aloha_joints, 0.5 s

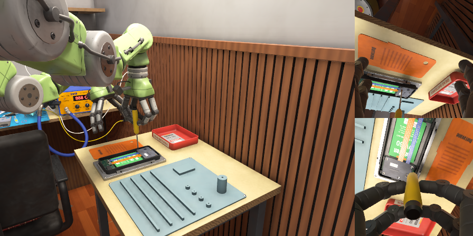R joints -40 44 11 45 137 124 75, 525 183 927, 0 0 -100, -21 98 0, 11, tips 18 -14 131, 18 13 131, -18 6 130, -18 -6 130. L joints 29 18 8 83 143 151 -69, 506 323 894, 10 -41 -91, 97 24 0, 126, tips 18 72 147, 18 -73 147, -18 -73 147, -18 73 147. Torso joints 766. Base. Camera 116 -478 1218, 61 72 -34, 76 -65 0
[0.515, 0.312, 0.144, 1.455, 2.497, 2.642, -1.204, 1.00, 0.018, 0.072, 0.147, 0.018, -0.073, 0.147, -0.018, -0.073, 0.147, -0.018, 0.073, 0.147, -0.706, 0.765, 0.196, 0.777, 2.397, 2.157, 1.312, 0.09, 0.018, -0.014, 0.131, 0.018, 0.013, 0.131, -0.018, 0.006, 0.130, -0.018, -0.006, 0.130, 0.766, 0.000, 0.000, 0.000]

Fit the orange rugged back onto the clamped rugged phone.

[0.337, 0.137, 0.133, 1.752, 2.364, 2.463, -0.338, 0.72, 0.018, 0.056, 0.147, 0.018, -0.049, 0.147, -0.018, -0.050, 0.147, -0.018, 0.049, 0.147, -0.611, 0.576, 0.434, 0.891, 2.208, 2.441, 1.020, 0.00, 0.018, -0.006, 0.126, 0.019, -0.001, 0.123, -0.018, -0.004, 0.123, -0.018, 0.005, 0.123, 0.766, 0.000, 0.000, 0.000]
